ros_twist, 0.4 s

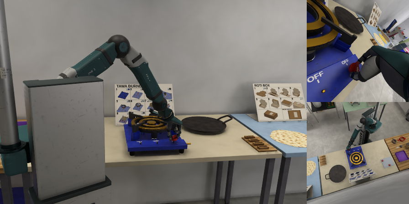R 66 -612 909, 0 0 -100, -2 -100 0, 18, tips 15 23 124, 15 68 125, 6 45 63. Base. Camera -970 248 1464, 79 -55 -26, -56 -83 3

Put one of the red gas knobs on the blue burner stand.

twist: {linear: {x: 0.001, y: 0.002, z: -0.008}, angular: {x: 0.00, y: 0.00, z: 0.00}}
gripper: {position: 0.003}
thumb: {thumb_x: 0.000, thumb_y: 0.000, thumb_z: 0.000}
index: {index_x: 0.000, index_y: 0.000, index_z: 0.000}
middle: {middle_x: 0.000, middle_y: 0.000, middle_z: 0.000}
cmd_vel: {linear: {x: 0.000, y: 0.000}, angular: {z: 0.000}}
